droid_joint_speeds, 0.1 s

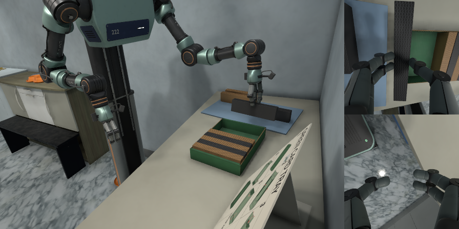R joints -43 7 135 0 -74 22, 261 -266 106, 30 -6 -95, 91 -27 30, 40, tips 0 -29 130, 12 28 131, -12 28 131. L joints 27 8 76 14 -96 93, 587 272 148, 12 -11 -99, 7 -99 12, 26, tips 0 22 145, 12 -21 146, -12 -21 146. Torso joints 875. Base. Camera 953 -610 547, -64 63 -43, 73 68 -9

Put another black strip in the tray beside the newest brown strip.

[0.00, 0.01, 0.00, 0.01, 0.00, 0.01, 0.69, 0.000, 0.000, 0.000, 0.000, 0.000, 0.000, 0.000, 0.000, 0.000, -0.12, -0.37, 0.13, -0.05, 0.00, 0.24, 0.91, 0.000, 0.000, 0.000, 0.000, 0.000, 0.000, 0.000, 0.000, 0.000, 0.000, 0.000, 0.000, 0.00]
